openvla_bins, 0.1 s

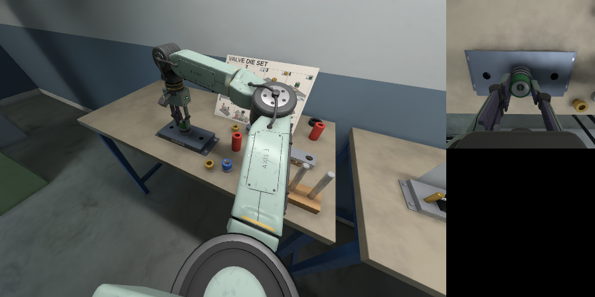R -172 -115 641, 0 70 72, 89 33 -32, 36. Base. Head 10 46. Camera 470, 0 -70 -72

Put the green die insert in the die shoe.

129 128 128 128 128 128 120 128 128 128 128 128
